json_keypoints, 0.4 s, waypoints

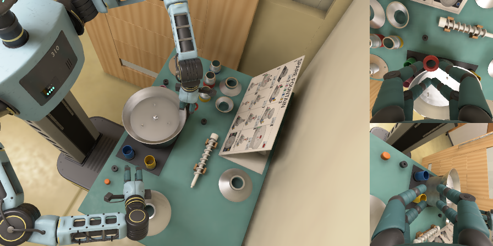R 415 -130 170, -53 65 -54, -12 58 81, 18, tips 19 -17 131, 19 17 131, -19 17 131, -19 -17 131. L 488 183 198, 1 0 -100, 22 -98 0, 28, tips 19 21 131, 19 -23 131, -19 -6 130, -19 7 130. Base. Camera 672 -285 1143, -16 38 -91, 91 42 1
{"right": {"points": [478.5, -208.2, 234.9, 416.8, -141.3, 154.4, 412.3, -119.5, 185.0], "thumb": [18.5, -16.8, 131.0], "index": [18.6, 17.3, 131.2], "middle": [-18.6, 17.2, 131.1], "ring": [-18.6, -17.2, 131.2]}, "left": {"points": [487.1, 182.9, 317.9, 493.3, 159.9, 197.9, 483.0, 206.4, 197.9], "thumb": [18.6, 21.0, 131.0], "index": [18.6, -22.9, 131.2], "middle": [-18.6, -6.3, 130.3], "ring": [-18.6, 6.6, 130.4]}, "base": [0.0, 0.0, 0.000]}

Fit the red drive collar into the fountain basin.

{"right": {"points": [478.5, -208.3, 235.0, 416.6, -141.9, 154.3, 412.1, -119.8, 184.8], "thumb": [18.5, -17.2, 130.3], "index": [18.6, 17.1, 131.3], "middle": [-18.6, 17.6, 131.2], "ring": [-18.6, -17.1, 131.2]}, "left": {"points": [370.9, 119.6, 301.0, 371.1, 102.8, 181.1, 370.3, 135.8, 181.0], "thumb": [18.6, 17.5, 130.3], "index": [18.6, -16.3, 129.5], "middle": [-18.6, -3.3, 129.4], "ring": [-18.6, 2.8, 129.2]}, "base": [0.0, 0.2, 0.000]}
